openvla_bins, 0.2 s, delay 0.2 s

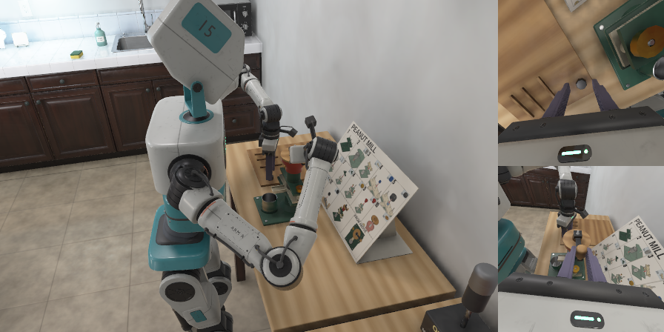R 173 -31 1210, -4 2 100, 100 -6 4, 24. L 85 25 1538, 2 83 56, -20 55 -81, 56. Base. Camera 924, -3 -83 -56

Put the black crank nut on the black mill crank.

128 128 128 128 128 128 0 128 130 129 128 128 128 32 128 128 128
